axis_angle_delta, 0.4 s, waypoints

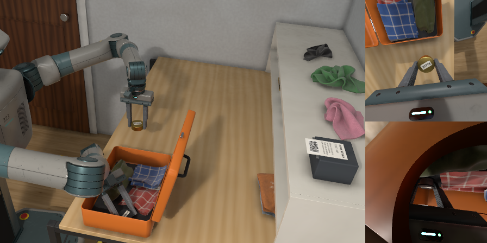R 571 -178 31, 59 -52 -61, 66 75 0, 51. L 540 211 162, 0 0 -100, -99 11 0, 54. Base. Camera 774 -1033 1068, -3 82 -57, 99 8 6

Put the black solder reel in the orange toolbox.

right position: 0.0 0.0 -0.1; rotation: 0.28 0.96 0.00 0.5; gripper: 6.2
left position: 0.0 0.0 0.0; rotation: 0.97 0.24 0.05 0.1; gripper: 4.8
base: 0.0 0.0 0.0
